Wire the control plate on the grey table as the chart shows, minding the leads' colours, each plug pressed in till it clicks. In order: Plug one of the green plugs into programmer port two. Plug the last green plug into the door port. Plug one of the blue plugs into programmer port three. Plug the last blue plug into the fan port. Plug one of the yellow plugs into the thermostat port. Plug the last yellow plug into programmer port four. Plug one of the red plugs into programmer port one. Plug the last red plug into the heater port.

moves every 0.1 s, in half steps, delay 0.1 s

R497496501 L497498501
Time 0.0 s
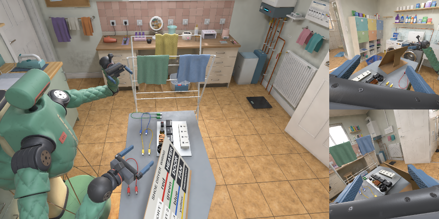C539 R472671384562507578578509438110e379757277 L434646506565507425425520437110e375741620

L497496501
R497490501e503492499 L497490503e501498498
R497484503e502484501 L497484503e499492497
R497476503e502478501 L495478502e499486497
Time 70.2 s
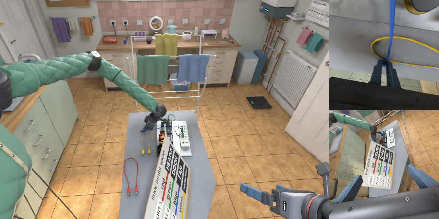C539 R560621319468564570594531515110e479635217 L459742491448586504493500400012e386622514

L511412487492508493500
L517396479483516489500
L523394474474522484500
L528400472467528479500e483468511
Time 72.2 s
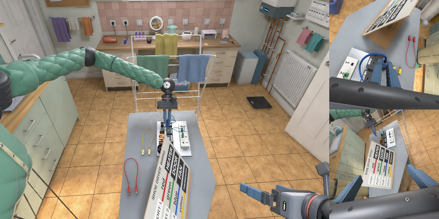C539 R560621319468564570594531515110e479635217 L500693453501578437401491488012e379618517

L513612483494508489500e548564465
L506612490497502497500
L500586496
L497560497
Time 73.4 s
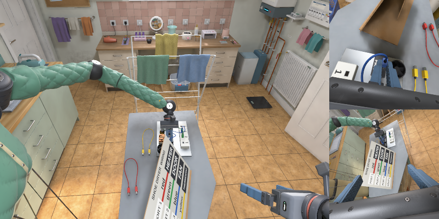C539 R560621319468564570594531515110e479635217 L504725450502573432400500497012e386635509

L500514496
L499510497
L498510499
L498510499
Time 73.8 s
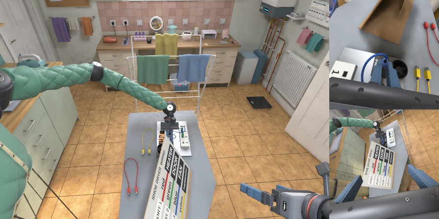C539 R560621319468564570594531515110e479635217 L504729449502572431400500497012e387637508

L497508497
L497506497
L499506497
hold
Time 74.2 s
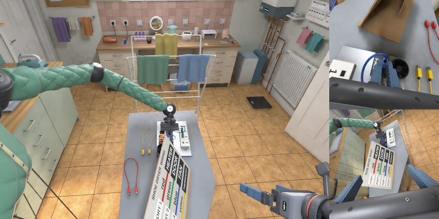C539 R560621318468564570594531515110e479635217 L504731449502572431400500497012e388638508

hold
L501506498
L501508498
L499510497
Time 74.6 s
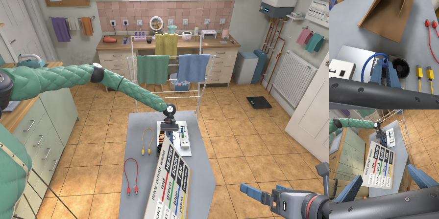C539 R560621319468564570594531515110e479635217 L504732449501572431400499497012e388639507

L499512497
L499514497
L499514497
L501510498
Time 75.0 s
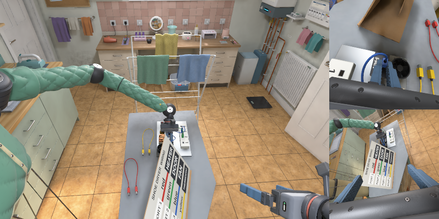C539 R560621318468564570594531515110e479635217 L504733449502572430400499497012e388640507

hold
hold
hold
L499504497
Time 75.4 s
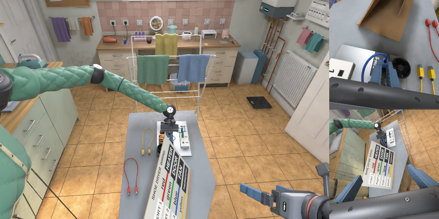C539 R560621318468564570594531515110e479635217 L504733449501572430400499497012e389640506

L499500497503498499514
L499498497
hold
hold
